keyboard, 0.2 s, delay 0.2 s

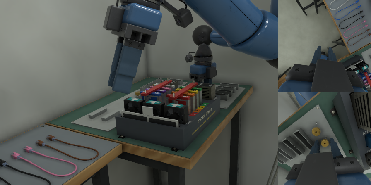R 219 329 992, 0 100 0, -80 0 -60, 38. L -40 114 439, -33 94 -10, -29 1 96, 25. Base. Camera 352, -2 29 96, 100 7 0

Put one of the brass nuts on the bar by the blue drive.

R> x19
